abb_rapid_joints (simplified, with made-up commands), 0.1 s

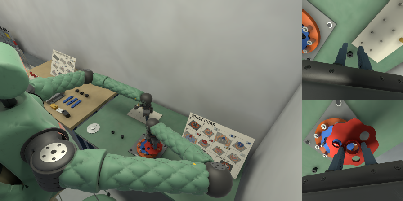R joints 79 48 -111 121 -113 70 -84, 582 -173 136, 0 0 -100, -29 -96 0, 42. L joints 65 31 -88 99 -114 82 18, 727 46 121, 0 1 -100, 78 63 0, 26. Torso joints 923. Base. Camera 123 -678 1159, 50 55 -67, 73 -69 -3
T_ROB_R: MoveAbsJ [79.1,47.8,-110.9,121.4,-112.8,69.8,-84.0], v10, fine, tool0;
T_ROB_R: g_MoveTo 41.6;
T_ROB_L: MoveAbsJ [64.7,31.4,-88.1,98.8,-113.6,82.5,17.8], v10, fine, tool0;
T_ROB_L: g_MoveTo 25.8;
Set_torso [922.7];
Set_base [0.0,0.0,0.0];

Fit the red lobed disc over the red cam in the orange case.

T_ROB_R: MoveAbsJ [78.1,42.1,-109.6,119.7,-113.0,71.1,-78.6], v300, fine, tool0;
T_ROB_R: g_MoveTo 31.6;
T_ROB_L: MoveAbsJ [65.9,32.5,-88.9,96.7,-112.2,81.1,6.1], v200, fine, tool0;
